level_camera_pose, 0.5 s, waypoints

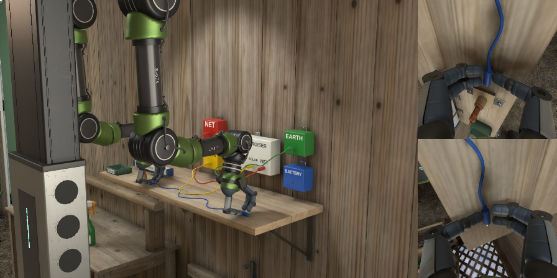R 111 492 1470, 33 93 15, 72 -35 60, 13, tips 0 -15 128, 12 15 130, -12 15 130. L -227 494 1865, 20 93 31, -70 36 -62, 14, tips 0 16 128, 12 -15 130, -12 -15 130. Base. Camera 499, 0 17 99, 100 1 0
R528623617533593515572465560013t500500500i500500500m500500500 L443623716520593531430536438014t500500500i500500500m500500500 B500500500

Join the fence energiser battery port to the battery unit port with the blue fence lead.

R527626617527595514573471561017t500497503i500501501m500501501 L443627716519595524429530437017t500503502m500499500
